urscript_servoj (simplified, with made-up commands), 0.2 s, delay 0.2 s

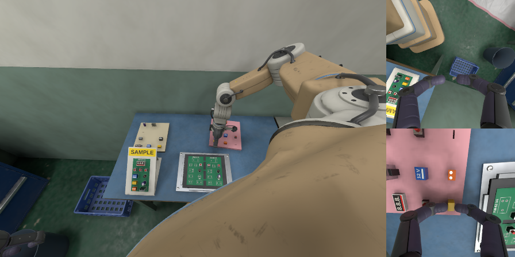R joints 75 57 -116 100 -52 -14 -2, 301 -393 20, 0 1 -100, -67 75 1, 11, tips 0 -13 130, 0 15 131. L joints 109 43 -118 124 -70 3 60, 320 288 200, 0 0 -100, 31 95 0, 19, tips 0 18 130, 0 -17 130. Torso joints 597. Base. Head -40 53. Camera 74 -49 659, 46 -39 -80, -64 -77 0
right: servoj([1.3012, 0.9941, -2.0265, 1.7393, -0.9058, -0.2506, -0.0370])
right: rq_move(232)
right: set_thumb([0.000, -0.013, 0.130])
right: set_index([0.000, 0.015, 0.131])
left: servoj([1.9101, 0.7567, -2.0660, 2.1657, -1.2229, 0.0545, 1.0472])
left: rq_move(217)
left: set_thumb([0.000, 0.018, 0.130])
left: set_index([0.000, -0.017, 0.130])
set_torso([0.597])
set_base([0.000, 0.000, 0.0000])
set_head([-0.6968, 0.9184])

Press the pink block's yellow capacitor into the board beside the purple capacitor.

right: rq_move(255)
right: set_thumb([0.000, -0.004, 0.124])
right: set_index([0.000, -0.001, 0.121])
left: rq_move(216)
set_base([0.000, 0.000, -0.0004])
set_head([-0.6952, 0.9184])
